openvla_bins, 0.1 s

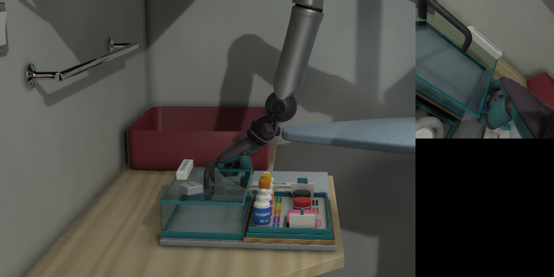R 64 127 1698, 2 97 23, -99 -1 13, 31, tips 15 24 124, 23 70 126, 6 70 125, -10 40 66, -22 39 60. Base. Camera 541, -2 -97 -23

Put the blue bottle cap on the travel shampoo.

128 128 128 128 128 128 79 128 130 128 128 126 128 128 126 128 128 128 128 128 128 128 128 128 128
